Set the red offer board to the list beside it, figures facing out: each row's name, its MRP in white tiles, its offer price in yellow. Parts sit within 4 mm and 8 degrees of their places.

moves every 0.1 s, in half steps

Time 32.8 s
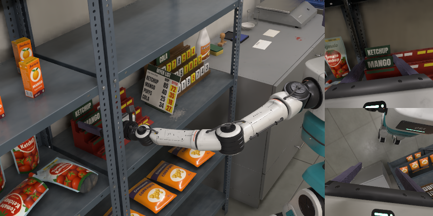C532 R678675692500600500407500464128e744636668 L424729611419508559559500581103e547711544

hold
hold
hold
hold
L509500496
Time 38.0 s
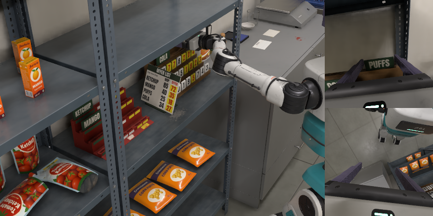C532 R678675692500600500407500464128e743636668 L505713759419509558559499581116e555694646

hold
hold
L500490500
L500470500
L505460495
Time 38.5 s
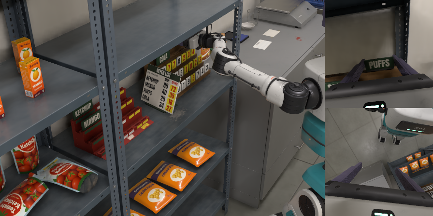C532 R678675692500600500407500464128e743636668 L504710759419509558559500581103e555693646

L517466485
L521476470
L519486454
L510490432e460476448
L498492412498498500500
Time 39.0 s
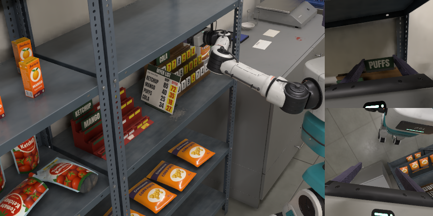C532 R678675692500600500407500464128e743636668 L509704749419509559559499581103e548687636

L492494397
L491496393
L491496393
L491494391
L491496391
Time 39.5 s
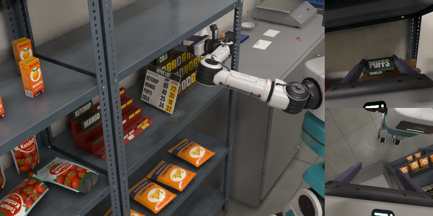C532 R678675692500600500407500464128e744636668 L507702720419509558559500581103e535687610

L487494392500500502500
L481496393
L474498395
L462496398498498500500
L452498401
